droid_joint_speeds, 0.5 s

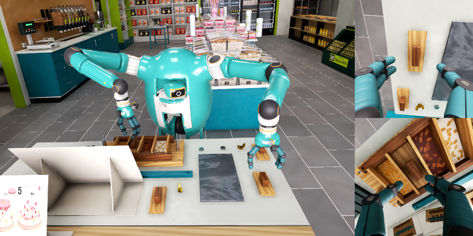R joints 112 67 -103 126 96 -62 9, 377 -155 127, 2 7 -100, 37 93 7, 45, tips 0 -31 145, 12 31 147, -12 31 147. L joints 76 79 -71 78 -86 80 -64, 508 464 96, -1 4 -100, 18 -98 -4, 86, tips 0 57 146, 12 -47 147, -12 -46 147. Torso joints 467. Base. Camera 1425 349 696, -89 -22 -40, -22 97 -5

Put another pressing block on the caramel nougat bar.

[0.07, 0.10, -0.01, -0.06, 0.06, -0.05, 0.98, 0.64, 0.000, 0.000, 0.000, 0.000, 0.000, 0.000, 0.000, 0.000, 0.000, -0.04, -0.02, -0.01, -0.01, -0.02, -0.05, 0.00, 0.57, 0.000, -0.030, 0.000, 0.000, 0.020, 0.000, 0.000, 0.020, 0.000, -0.001, 0.000, 0.000, 0.000]
